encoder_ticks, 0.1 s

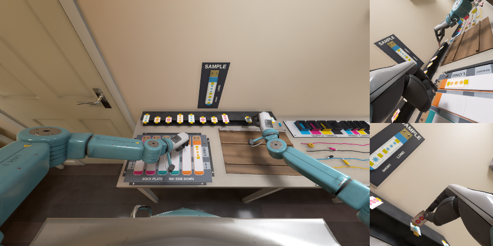R joints 20 52 -46 87 115 35 -51, 573 -378 126, 77 -1 -64, 64 -13 76, 0, tips 15 38 124, 17 50 125, 6 44 66. L joints 64 31 -107 104 -11 -36 85, 431 -7 72, 26 -26 -93, -66 65 -37, 0, tips 21 -44 80, 17 -48 124, 6 -44 75. Torso joints 425. Base. Head 0 50. Camera 111 0 627, 64 0 -77, 0 -100 0
2276,2640,1530,3039,3355,2441,1470,0,15,38,124,17,50,125,6,44,66,2778,2397,828,3233,1922,1635,3018,0,21,-44,80,17,-48,124,6,-44,75,425,0,0,2048,2049,2617

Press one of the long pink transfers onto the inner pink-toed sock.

2257,2616,1494,3127,3405,2525,1371,0,16,42,123,17,49,124,6,44,66,2777,2396,828,3232,1921,1635,3018,0,21,-44,80,17,-47,125,6,-44,74,425,0,0,2048,2048,2616
